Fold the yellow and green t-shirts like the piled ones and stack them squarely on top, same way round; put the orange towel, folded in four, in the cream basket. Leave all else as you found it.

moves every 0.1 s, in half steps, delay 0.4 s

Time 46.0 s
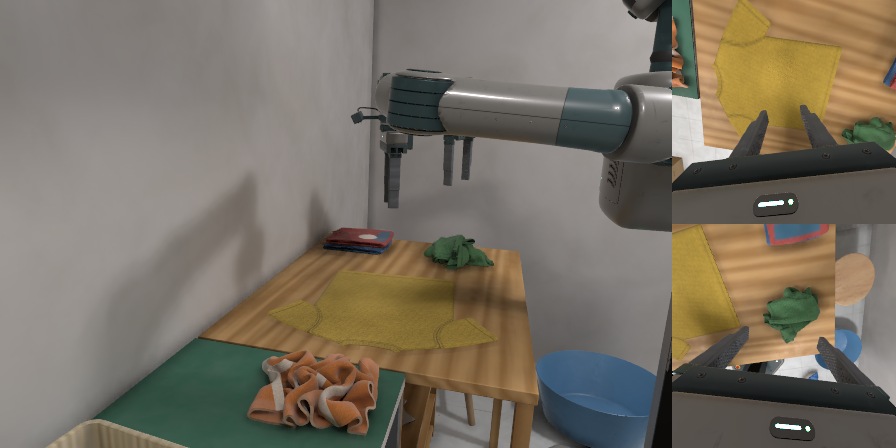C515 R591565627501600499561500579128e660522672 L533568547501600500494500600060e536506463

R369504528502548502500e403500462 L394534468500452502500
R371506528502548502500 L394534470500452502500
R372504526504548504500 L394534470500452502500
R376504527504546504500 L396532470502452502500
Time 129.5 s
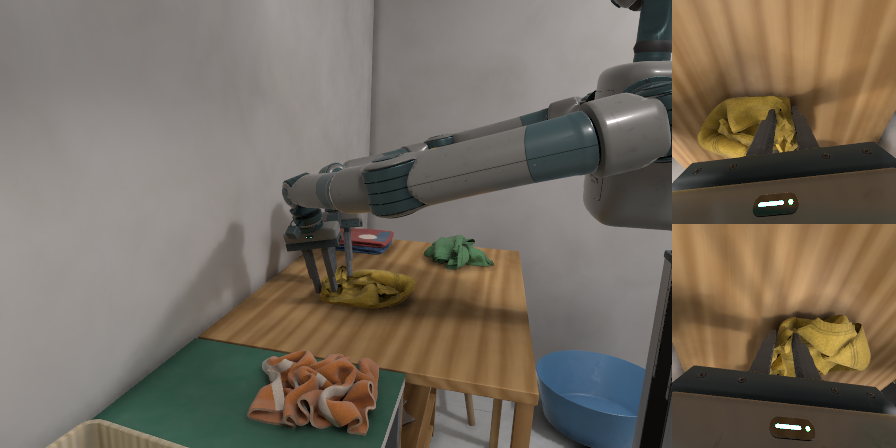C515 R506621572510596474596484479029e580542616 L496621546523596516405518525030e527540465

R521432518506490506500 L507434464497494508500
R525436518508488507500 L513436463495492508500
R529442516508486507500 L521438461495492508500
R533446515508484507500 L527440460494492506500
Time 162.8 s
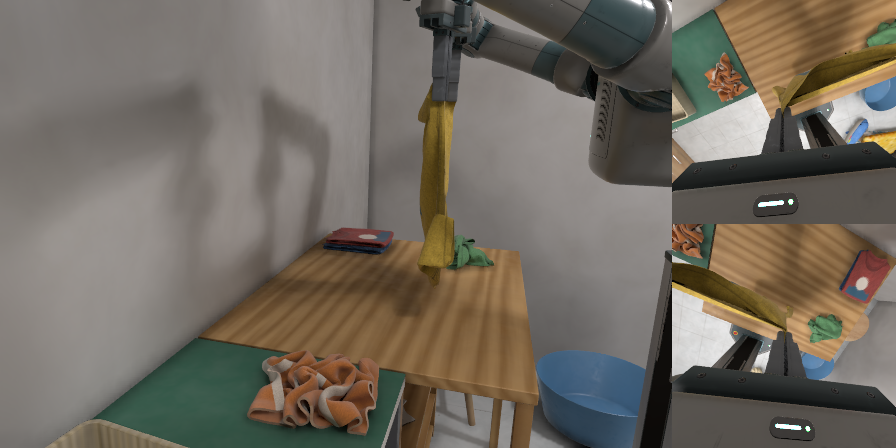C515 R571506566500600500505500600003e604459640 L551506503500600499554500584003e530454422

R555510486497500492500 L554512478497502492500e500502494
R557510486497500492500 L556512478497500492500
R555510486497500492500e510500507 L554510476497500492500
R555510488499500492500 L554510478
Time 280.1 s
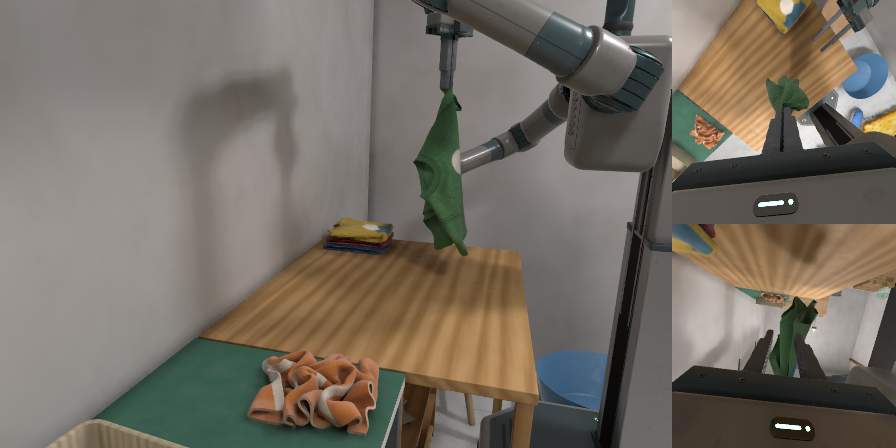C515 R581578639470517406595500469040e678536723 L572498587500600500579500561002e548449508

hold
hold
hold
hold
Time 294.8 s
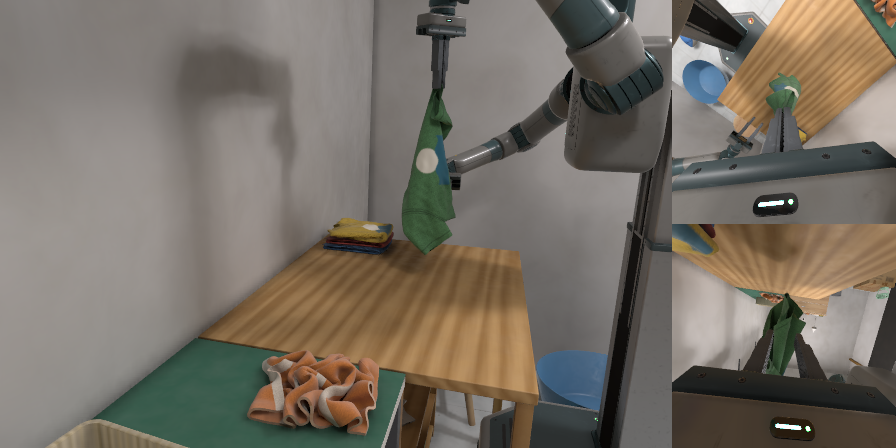C515 R581578639470517406595500469040e678537723 L567498588501600500415501447002e572416504

hold
hold
hold
hold
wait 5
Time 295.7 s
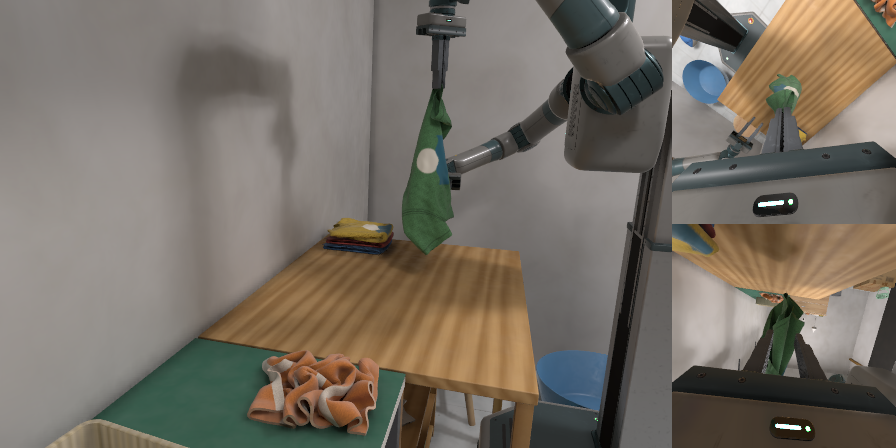C515 R581578639470517406595500469040e678537723 L567498588501600500415501447002e572416504

hold
hold
hold
hold
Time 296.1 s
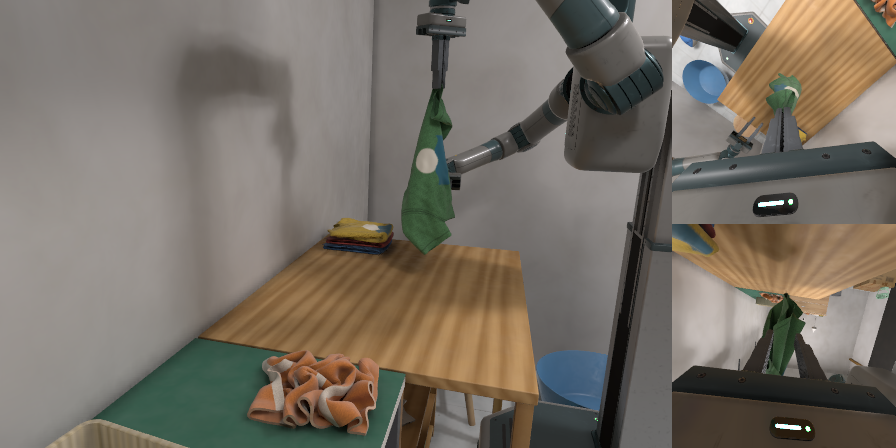C515 R581578639470517406595500469040e678537723 L567498588501600500415501447002e572416504

hold
hold
hold
hold
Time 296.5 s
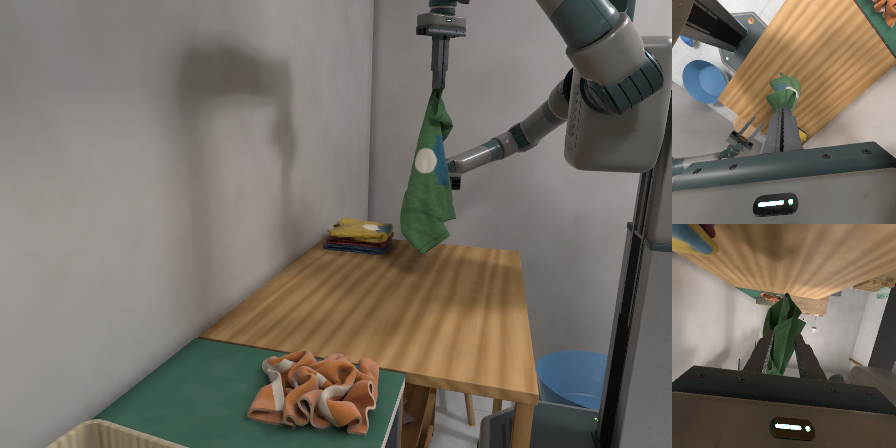C515 R581578639470517406595500469040e678537723 L567498588501600500415501447002e572416504

hold
hold
hold
hold
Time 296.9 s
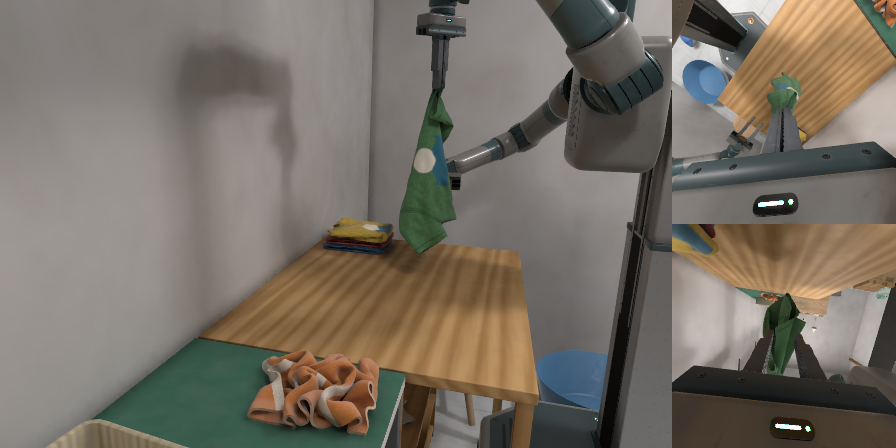C515 R581578639470517406595500469040e678537723 L567498588501600500415501447002e572416504

hold
hold
hold
hold
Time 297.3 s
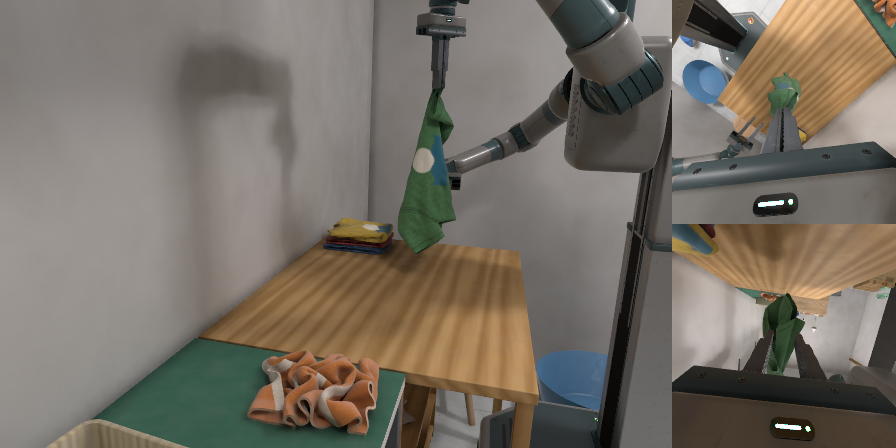C515 R581578639470517406595500469040e678537723 L567498588501600500415501447002e572416504

hold
hold
hold
hold
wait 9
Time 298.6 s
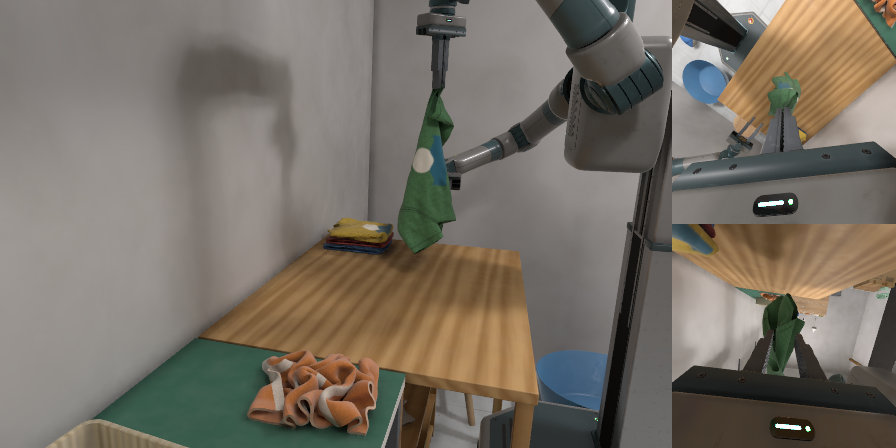C515 R581578639470517406595500469040e678537723 L567498588501600500415501447002e572416504

hold
hold
hold
hold
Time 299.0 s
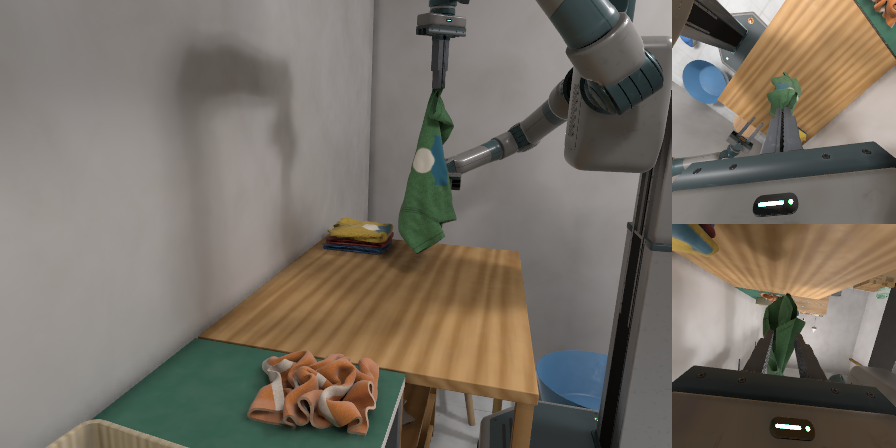C515 R581578639470517406595500469040e678537723 L567498588501600500415501447002e572416504

hold
hold
hold
hold
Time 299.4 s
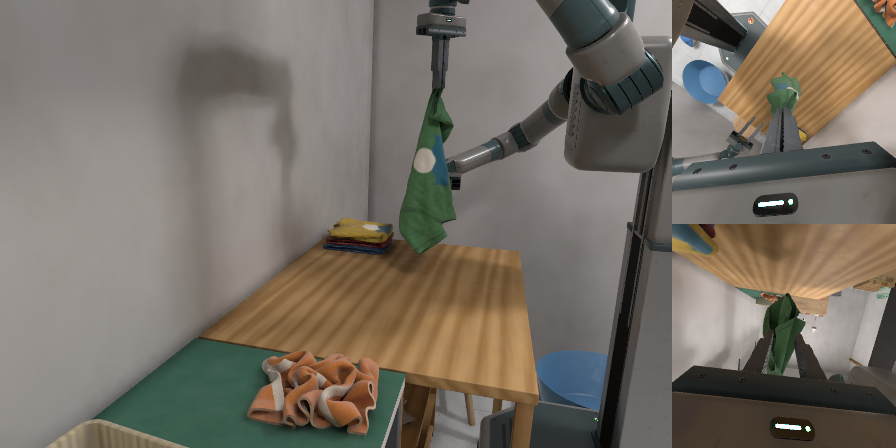C515 R581578639470517406595500469040e678537723 L567498588501600500415501447002e572416504

hold
hold
hold
hold
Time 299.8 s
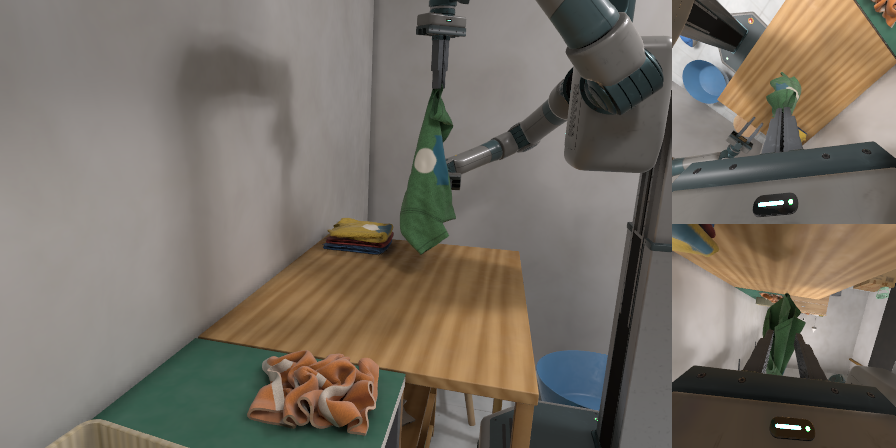C515 R581578639470517406595500469040e678537723 L567498588501600500415501447002e572416504

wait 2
R502496498500500500490
R504492496498502496500
R504486496497506488500
R506478494494510479500
R509470493490512471500
R511466493488514467500
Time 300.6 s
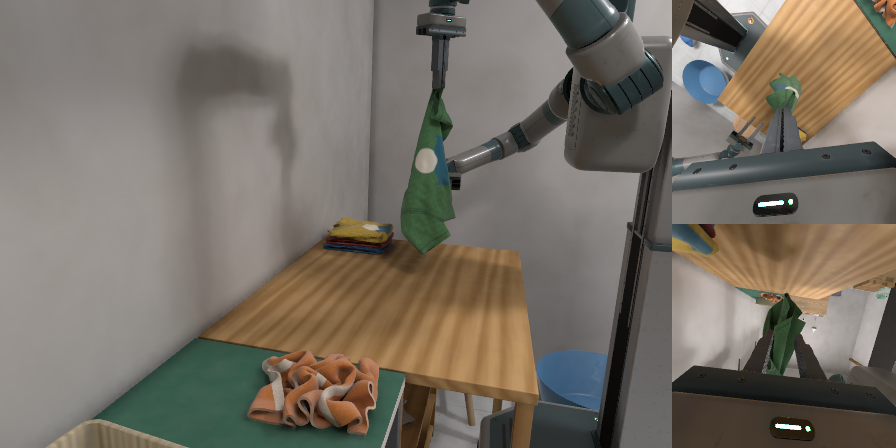C515 R581578639470517406595500469031e678537723 L567498588501600500415501447002e572416504

R509464493487516465500
R509464491485516465500
R507466490485516465500
R507466490485514465500
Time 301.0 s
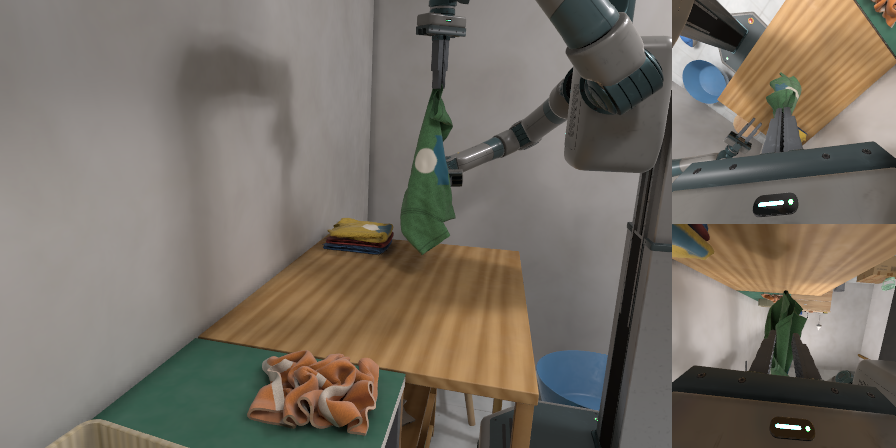C515 R581576639467517407593490465030e680534724 L567498588501600500415501447002e572416504

R505466490485514463500
R505466488483514463500e505470508
R505466486483514463500
R505468486483514465500
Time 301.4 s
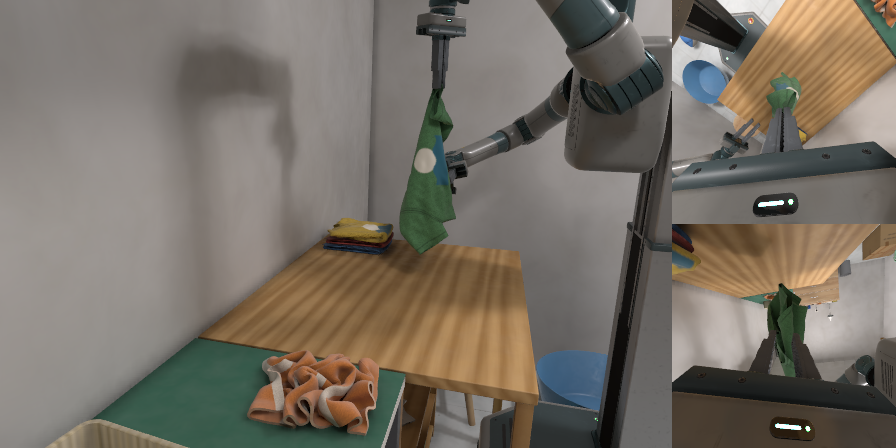C515 R583570638463517409586469459030e683529726 L567498588501600500415501447002e572416504

R505468486481514464500
R503468486481514464500
R501468486481514462500
R501468486481514462500
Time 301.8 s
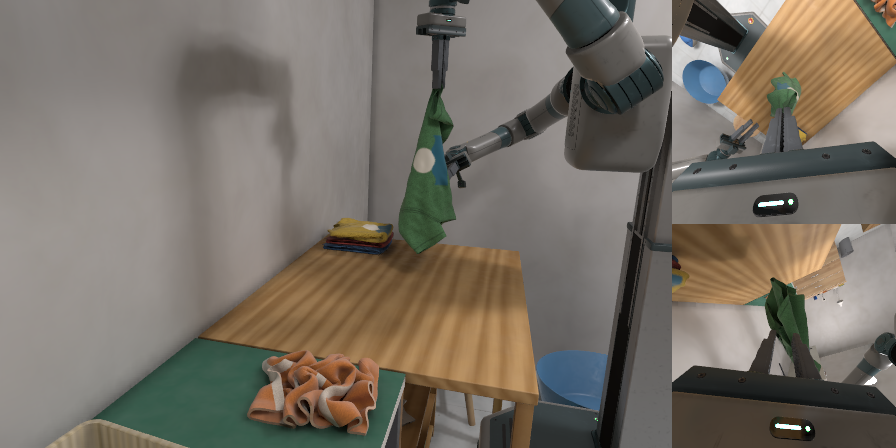C515 R583565637459517410574448457030e684524728 L567498588501600500415501447002e572416504

R501470484479512462500
R501470484479512462500
R499470482479512462500
R499470482479512462500
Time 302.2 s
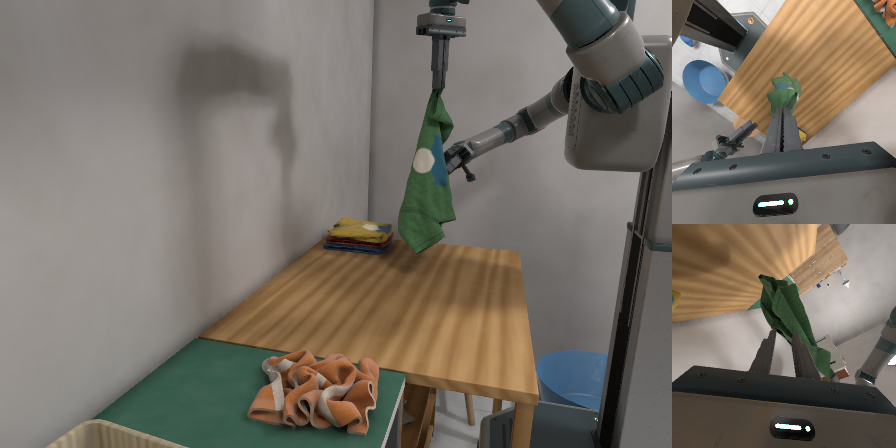C515 R583560635456516412558430458030e686521729 L567498588501600500415501447002e572416504

R499472482477512462500
R499472482477512462500
R497472482477512462500
R498472480477510462500
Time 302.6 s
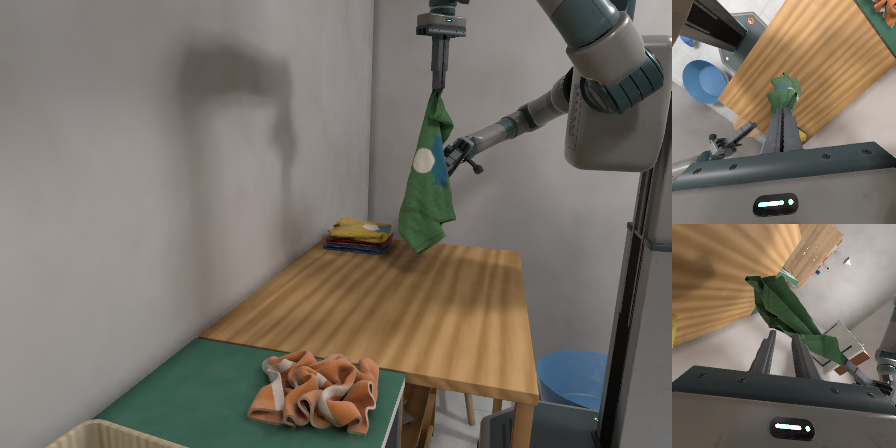C515 R583556633453516413538415464030e686518729 L567498588501600500415501447002e572416504

R498474480477510460500
R498474480475510460500
R498474478475508460500
R496474478475508460500
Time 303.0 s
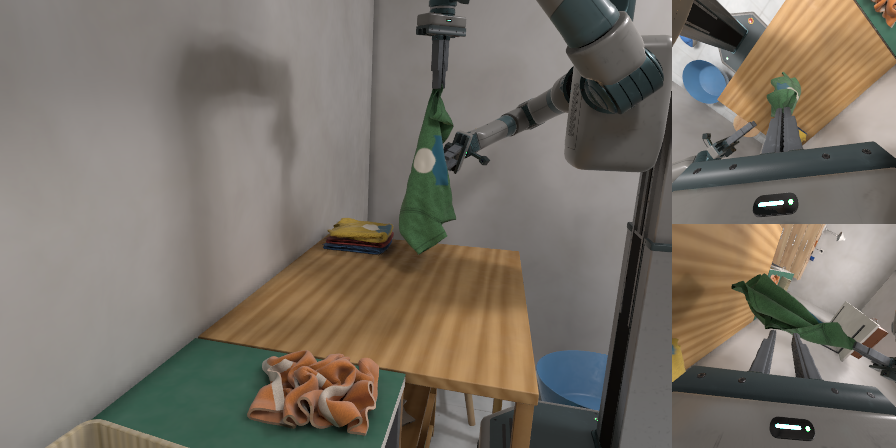C515 R583551630451515414517405473030e686516730 L567498588501600500415501447002e572416504

R496474478475508460500
R496474478475508458500
R496474476475508458500
R492474471475508458500
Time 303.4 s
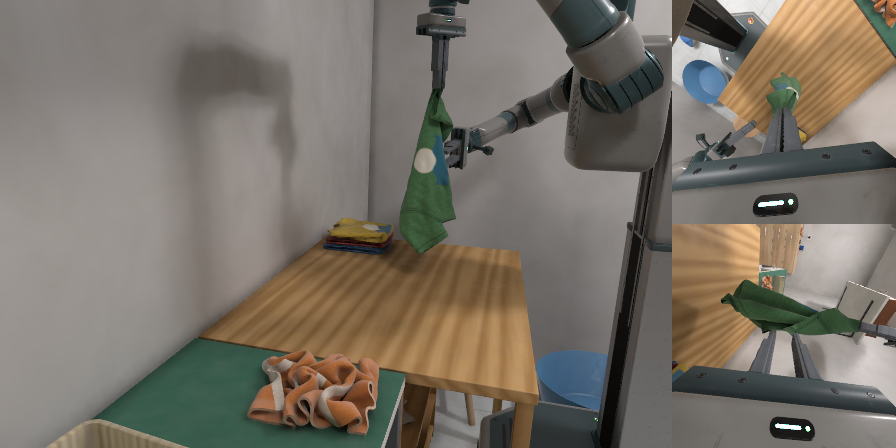C515 R582548627449515415494401486030e684514730 L567498588501600500415501447002e572416504

R491476465475508458500
R487478459475508458500
R485480455475506458500
R482480450475506458500
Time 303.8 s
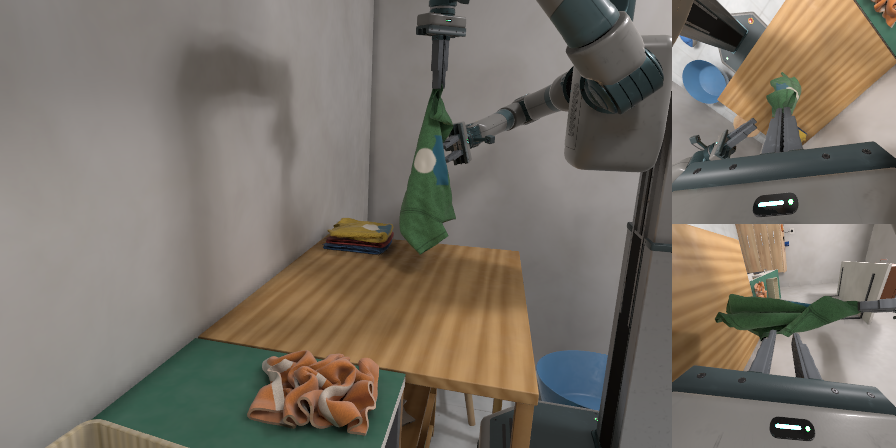C515 R581544624449515415471404501030e681512731 L567498588501600500415501447002e572416504

R482480448477506460500
R483482455481506464500
R487486463484506473500
R494492475489504483500
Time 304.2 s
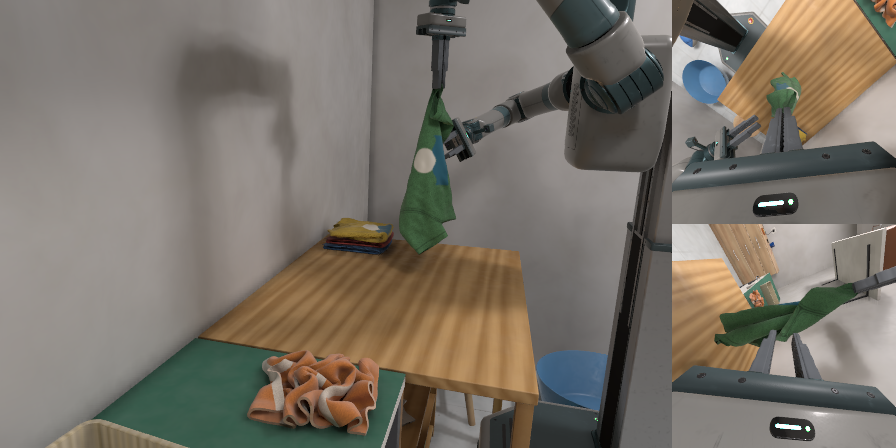C515 R579540618449515415450415516030e675510731 L567498588501600500415501447002e572416504

hold
hold
hold
hold
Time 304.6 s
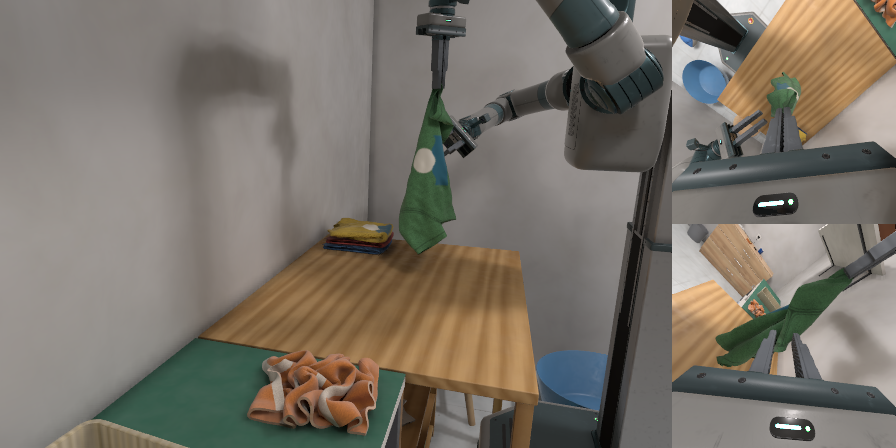C515 R576538611449515415434430527030e666509730 L567498588501600500415501447002e572416504

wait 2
R500498498
R498498498
hold
R500498496
hold
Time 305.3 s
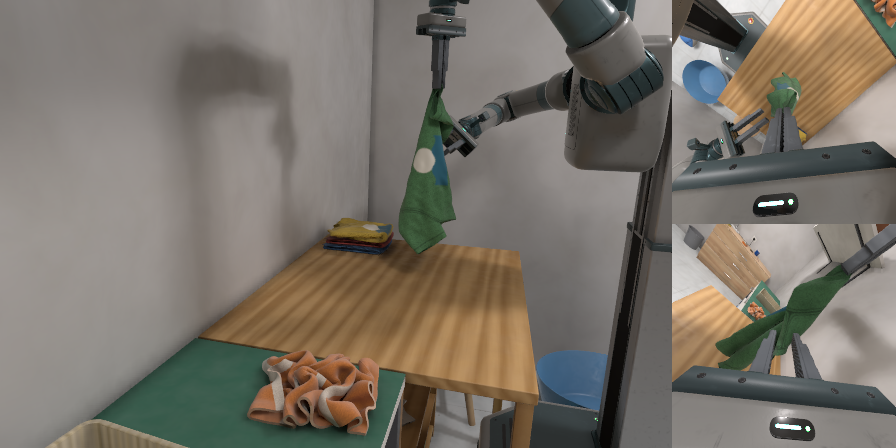C515 R576537610449515415432433529030e664509730 L567498588501600500415501447002e572416504

hold
R495498488500500500503
R490498477
R482500467
R479500460
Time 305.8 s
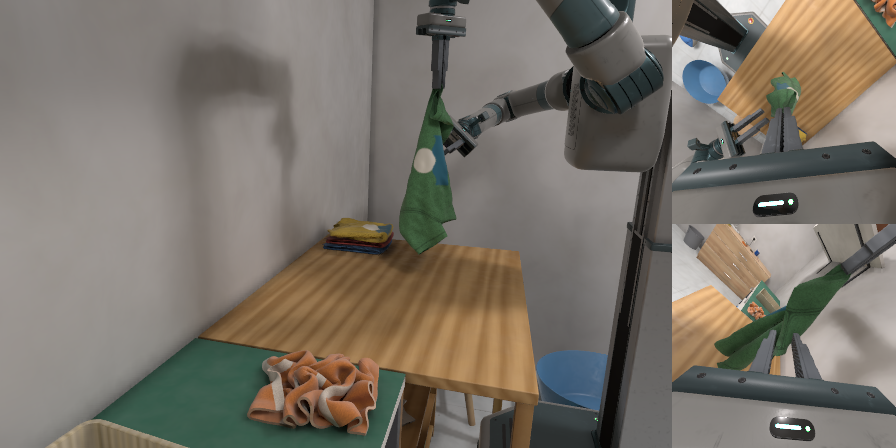C515 R575537610449515415432433529030e664509730 L567498588501600500415501447002e572416504

R479502460
R483502463
R486502469
R490500475
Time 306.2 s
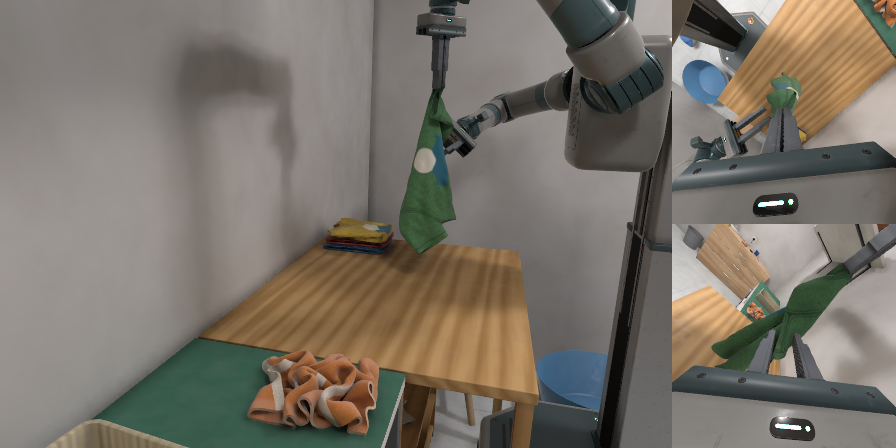C515 R573537607449514415432433529033e661510729 L567498588501600500415501447002e572416504

hold
hold
hold
hold
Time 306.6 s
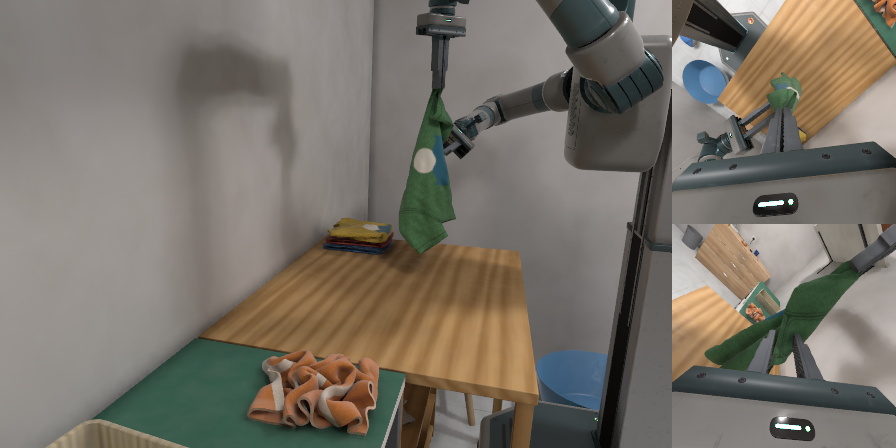C515 R570538601449514415432433529033e654513727 L567498588501600500415501447002e572416504

R502498496
hold
hold
hold
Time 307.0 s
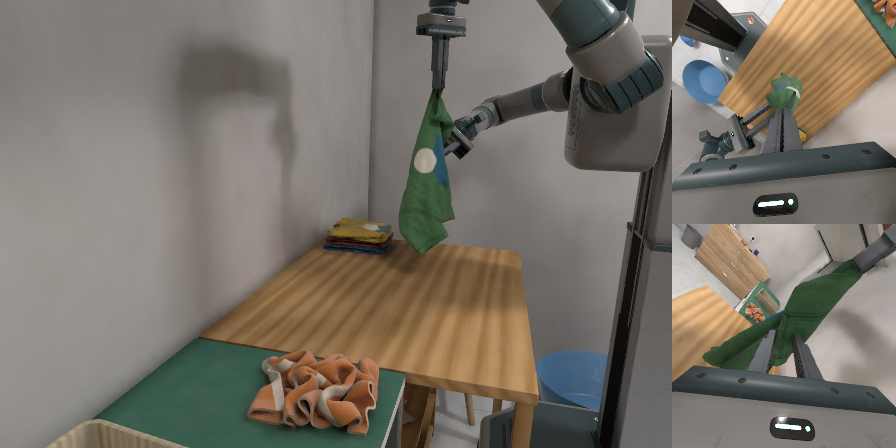C515 R570538600449515415432433529033e652514726 L567498588501600500415501447002e572416504

hold
hold
hold
hold
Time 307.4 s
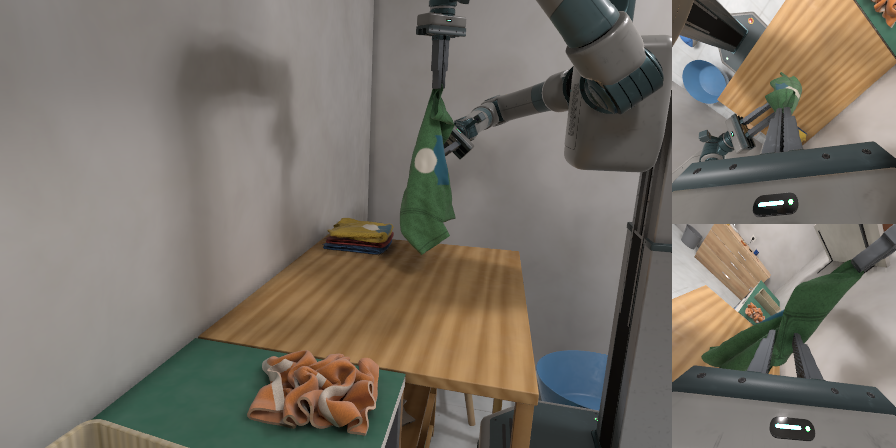C515 R570538600449515415432433529033e652514726 L567498588501600500415501447002e572416504

R496496496500500500497
R490492495
R487492491
R487492489
R491496489
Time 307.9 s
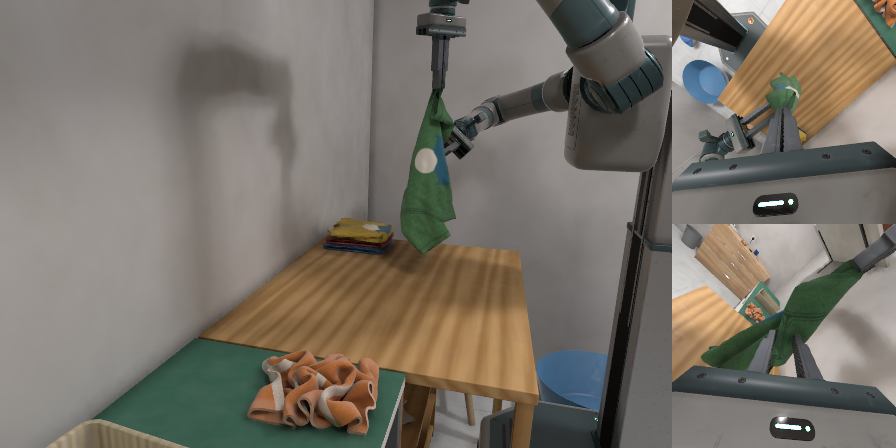C515 R570538600449515415432433529033e652514726 L567498588501600500415501447002e572416504

hold
hold
hold
hold
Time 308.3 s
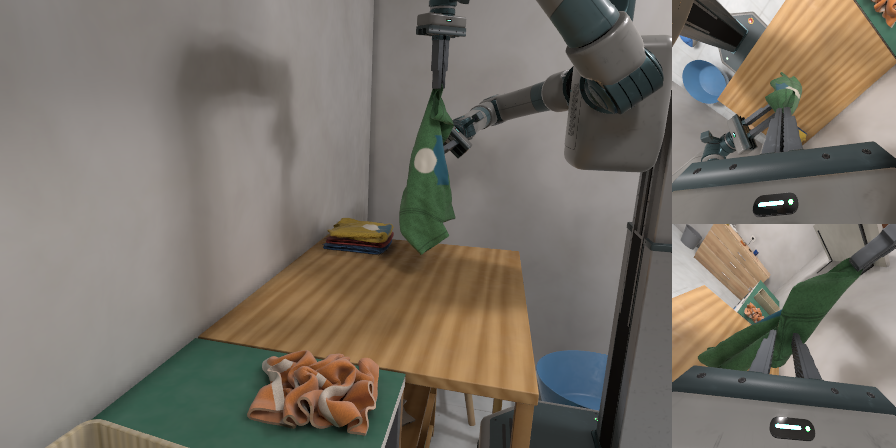C515 R568537599449514415432433529030e649513725 L567498588501600500415501447002e572416504

hold
hold
R498496498502500500490
R498494500502500500490
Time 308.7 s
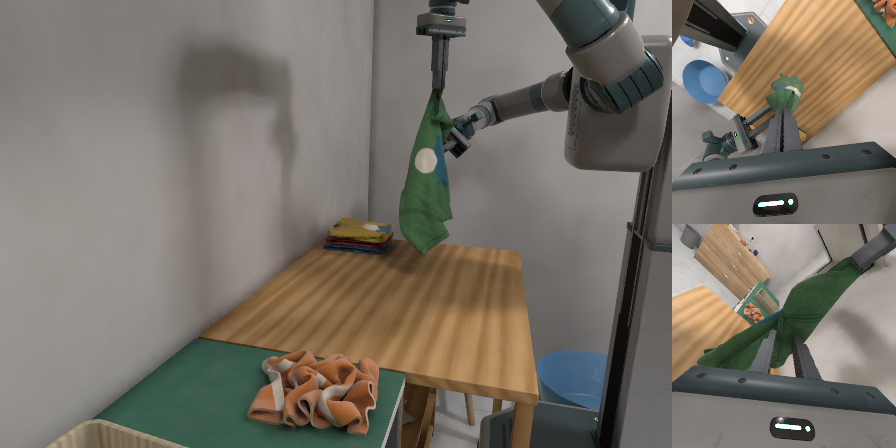C515 R567537599449514415432433529030e648513725 L567498588501600500415501447002e572416504

R498494500500500500490
R500496498500500500490
R500498498500500500495
R500498496500500500495
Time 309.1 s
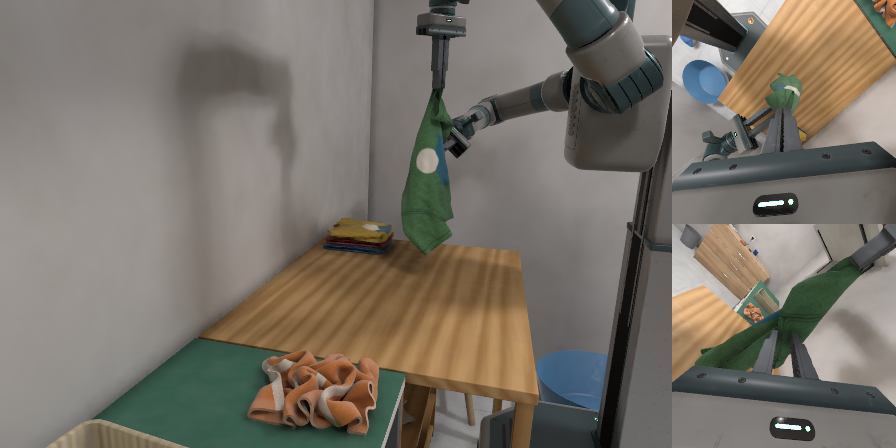C515 R567537599449515415432433529020e648513725 L567498588501600500415501447002e572416504

hold
R502498496
hold
hold
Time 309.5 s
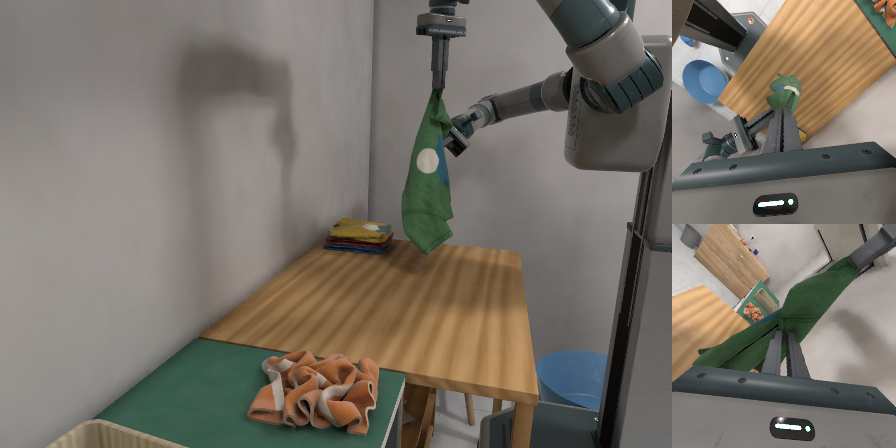C515 R566536599449515415432433529002e648512725 L567498588501600500415501447002e572416504

hold
hold
hold
hold
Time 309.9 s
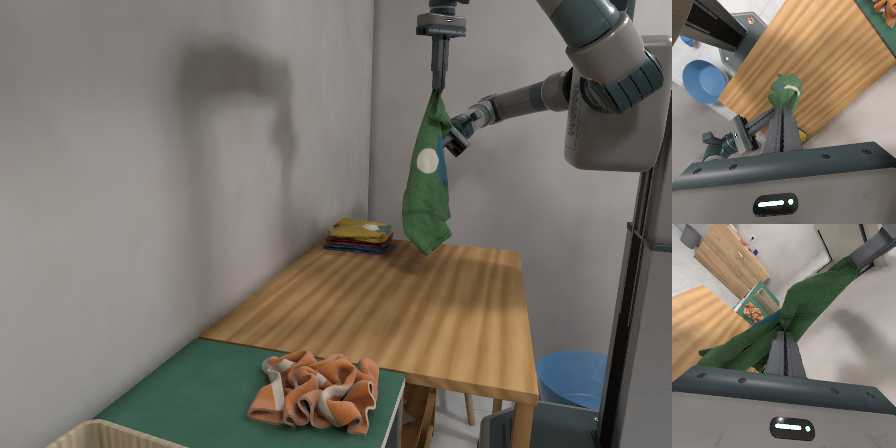C515 R566536599449515415432433529003e648512725 L567498588501600500415501447002e572416504

hold
hold
hold
hold
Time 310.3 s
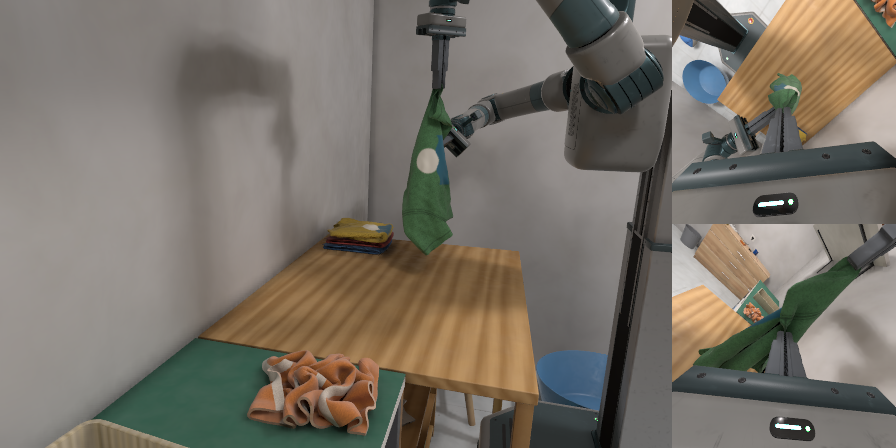C515 R566536599449515415432433529003e648512725 L567498588501600500415501447002e572416504

hold
hold
hold
hold
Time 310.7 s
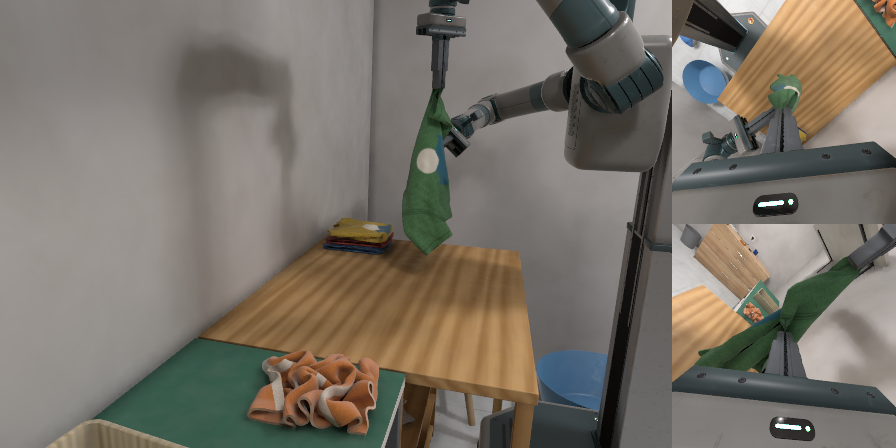C515 R566536599449515415432433529003e648512725 L567498588501600500415501447002e572416504

hold
hold
hold
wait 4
R506482502514498507500 L497504482504502500500
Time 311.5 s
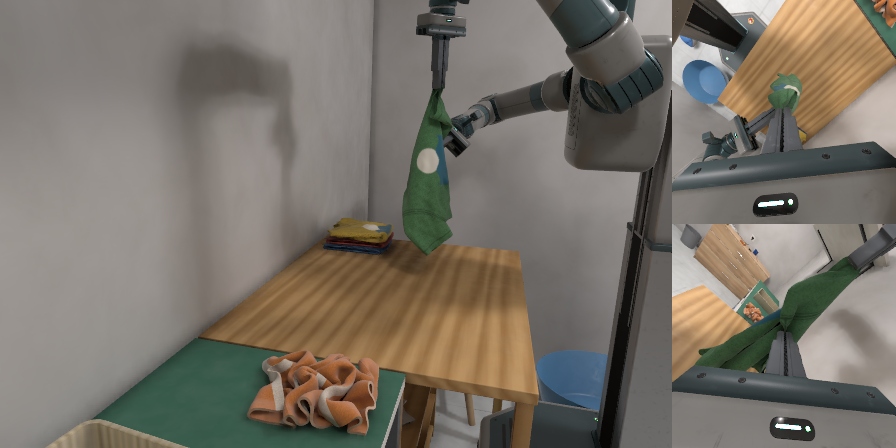C515 R566536599449515415432433529003e648512725 L567498588501600500415501447002e572416504

R509464509525494516500 L492512467508506499500
R511450513534492523500 L488518453510508499500e487522439
R513446513538490525500 L486520447510508499500
R513446515538490523500 L486520447510508499500
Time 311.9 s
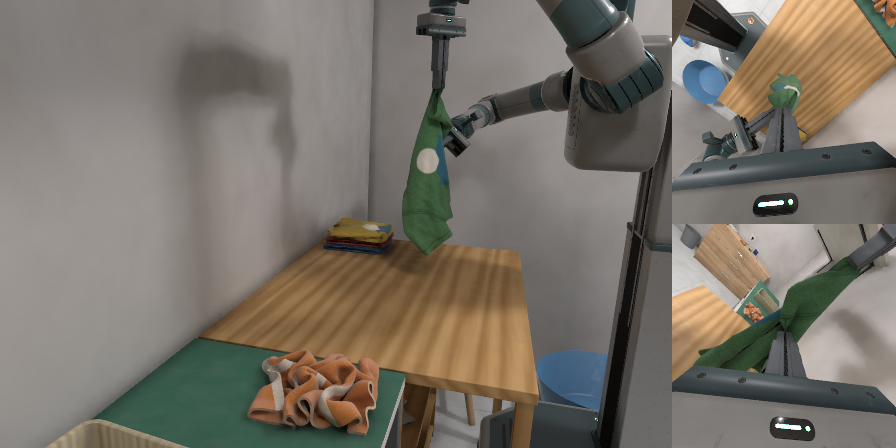C515 R566536599449515415432433529003e648512725 L567498588501600500415501447002e572416504

R515446517536488523500 L488518451510510499500
R511462513527492516500 L491512465
R506478506 L496506480
hold
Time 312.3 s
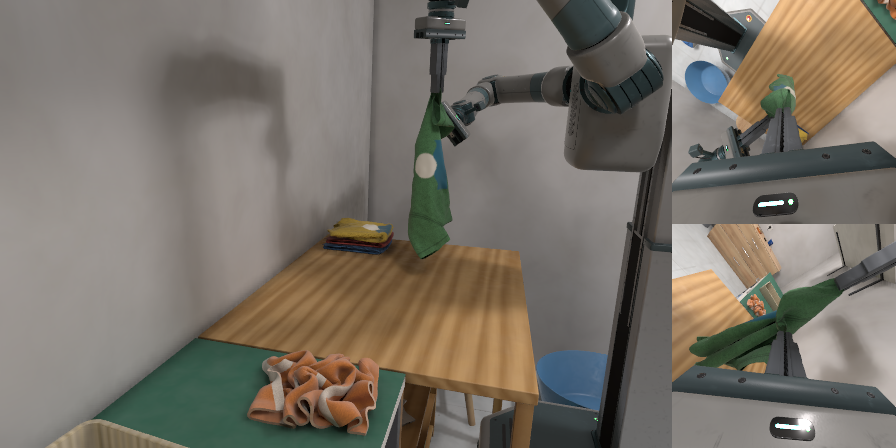C515 R568529601450524416440421514002e647496726 L565501582501600505413504451002e570419496

hold
hold
hold
hold
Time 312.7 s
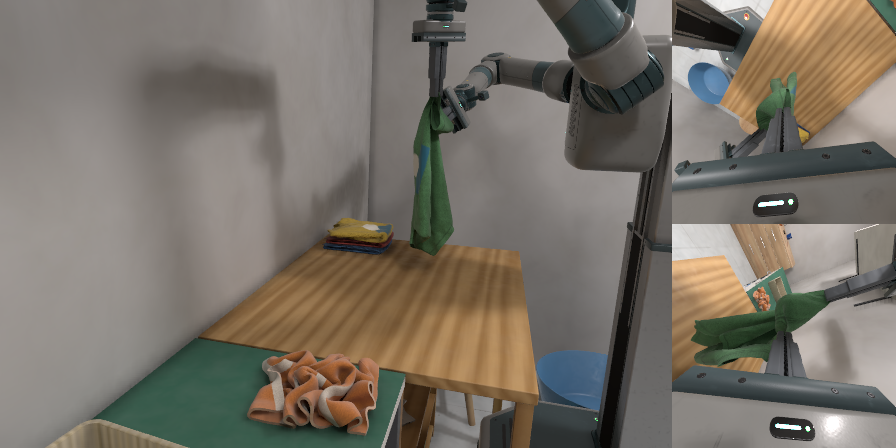C515 R569523603451531418447415500003e648477725 L563503576502600509411506454002e569423487

hold
R502494498508496503500 L499500490502502498531
R502492498515494507500 L498502480506504498500
R502486498525490514500 L493506465510508497500
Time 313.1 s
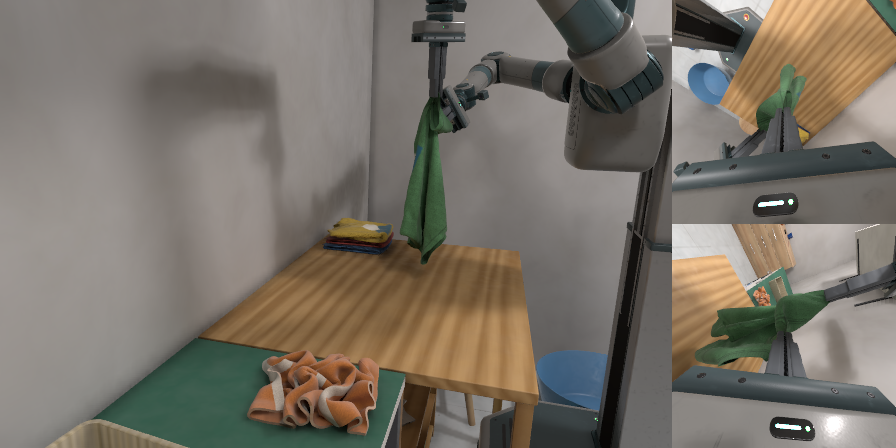C515 R569523604451531418447415500003e648476725 L563503577502600509411506454002e569423487

R502484496533488517500 L489510455514510497500
R502482496539484519500 L486512449516512497500
R502480496541482519500 L486514447518514497500
R500482498541480519500 L486514449518514497500e500556416
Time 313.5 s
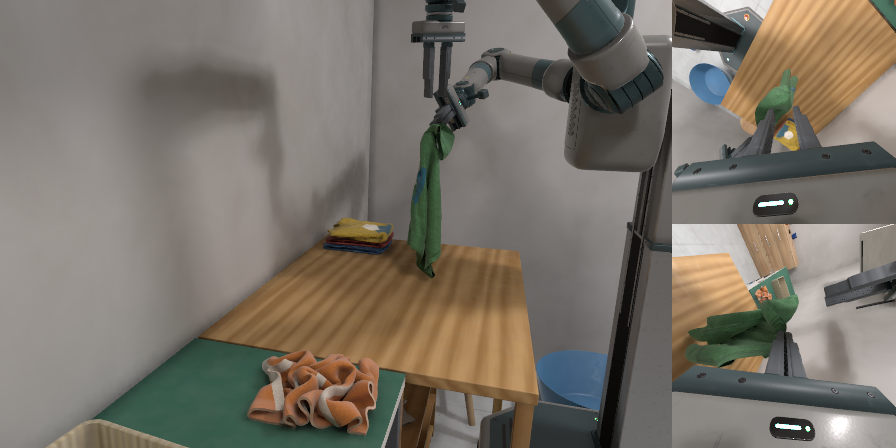C515 R569523604452534419448414495003e647472724 L563504575503599510411507456033e568424485

R500482500541480519500 L488516451518514497500
R502484500541478519500 L489516455518514497500
R502482500541478519500 L489518457518514497500
R504484500539476519500 L491520461518514497500
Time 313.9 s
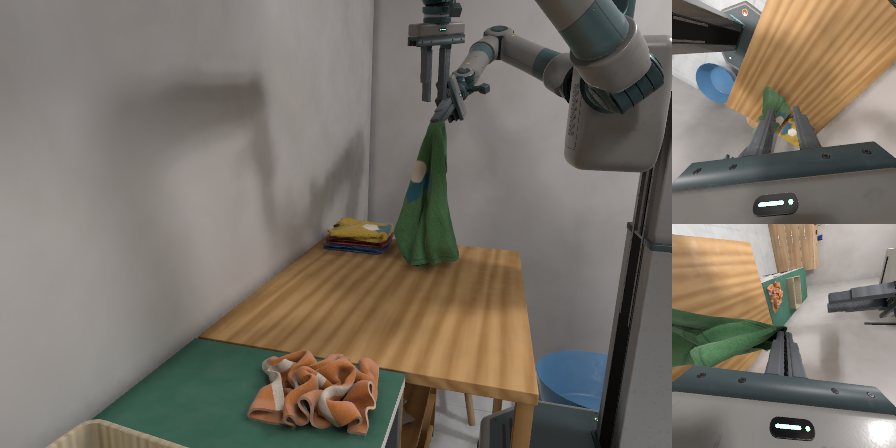C515 R570520603455545423459413473003e645455718 L561506568506598519408512463033e567431472

R502486500539476517500 L491522465520512498500
R502488500537474517500 L492522471520512500500
R502490500537472515500 L496522476520512500500
R502492500537472515500 L498524480520514500500
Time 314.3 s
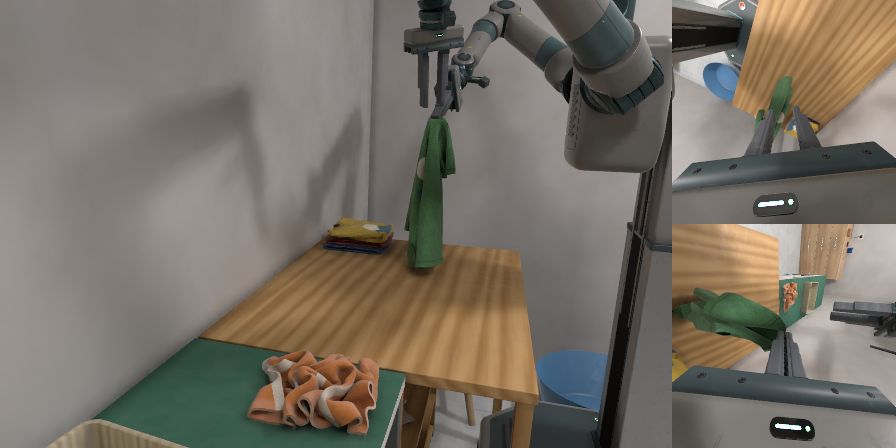C515 R569518603458555428471417453003e645437708 L559508561509596527406517470033e568440459

R502492500537470515500 L499524484520514500500
R502494500537470513500 L497526486522514500500
R504494500535468513500e492446427 L497526488522512502500
R504494500535468513500 L499528488522512502500
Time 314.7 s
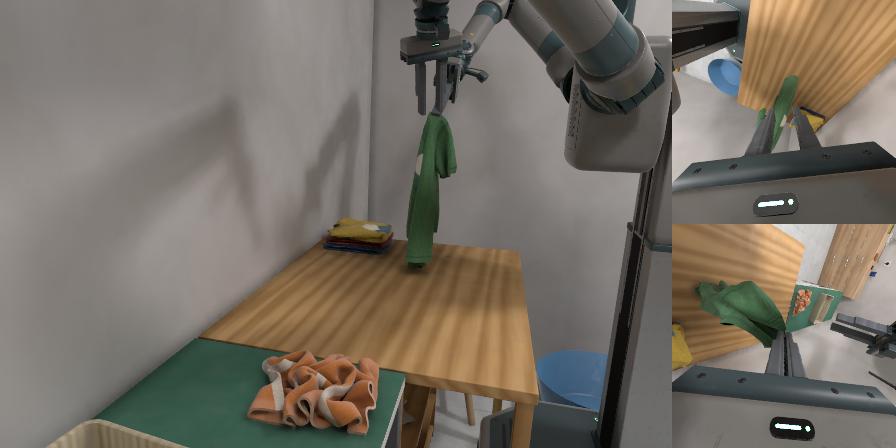C515 R569516603463567436489428432002e645423697 L557512556512592538404521480033e569450449

R504494500533466511500 L499530490522512502500
R504494500533466511500 L501532490522512502500
R504494500531464508500e488478451 L501534490524512502500
R504494498531464508500e485486463 L501536492524512502500
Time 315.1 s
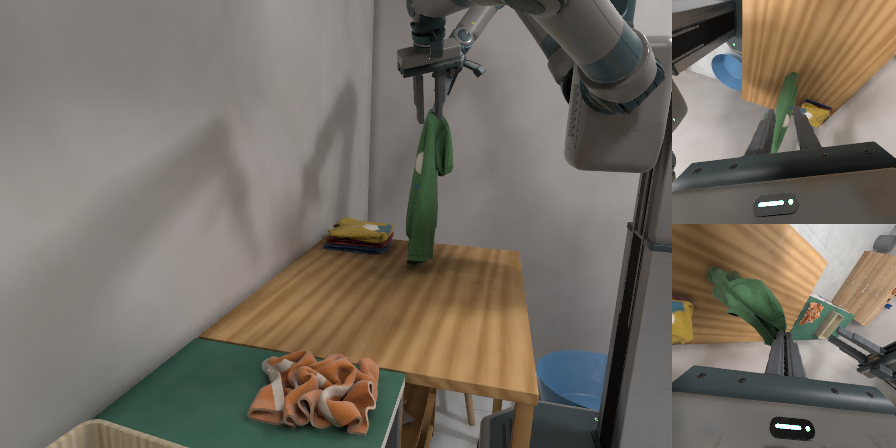C515 R569515603467575443504441419002e644413685 L556516554515587546403523489033e571460441

R504496498532464506500 L499538492524510502500
R504496498532464506500e477498480 L499538492524510502500
R504496500530462506500 L499540492524510504500
R504496500528460504500e470512496 L501542492524510504500
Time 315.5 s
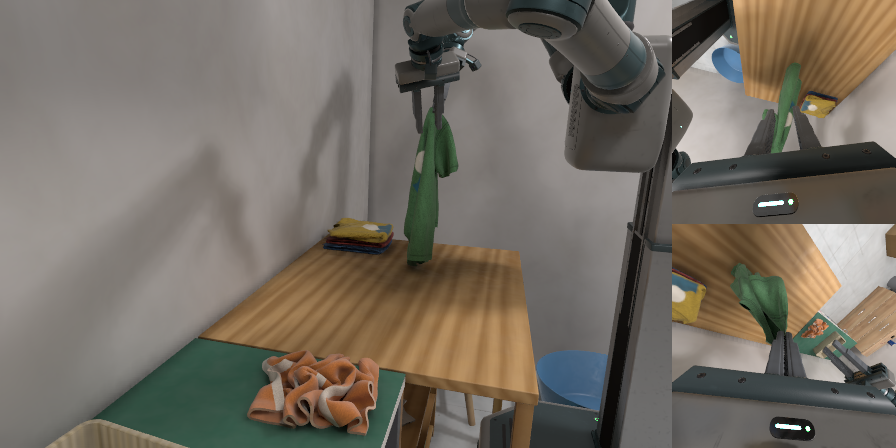C515 R569515603473584453526460412002e644407675 L556522551518580557403522500033e574469435

R504494500528460504500e468516498 L500544494524510504500
R504496498528460502500e462520501 L500544494526510504500
R504496498528460502500e458522501 L500546494526510504500
R504496498526460500500e456524501 L500548494526508506500
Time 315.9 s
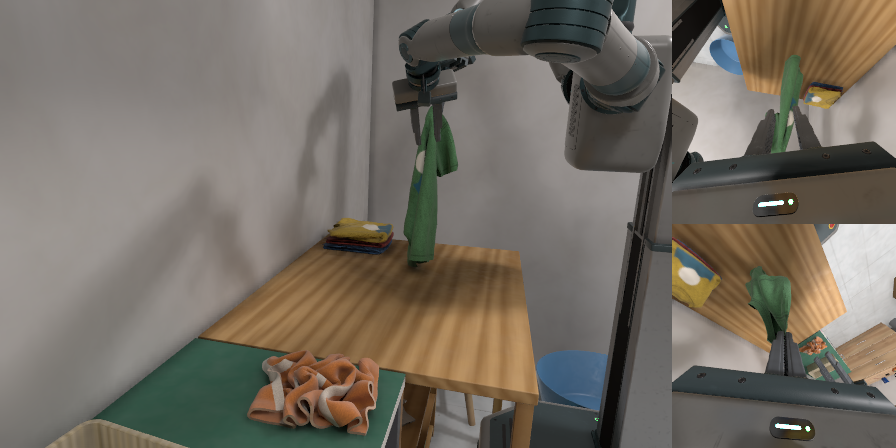C515 R570514602479591463545476414002e641406671 L555529550521572566403521509033e577478429

R504496498526460498500 L500550496526508506500
R506496498524458498500 L502550496526508506500
R506496496524458496500 L502552496526508506500
R506496496522458496500 L502554498528508506500
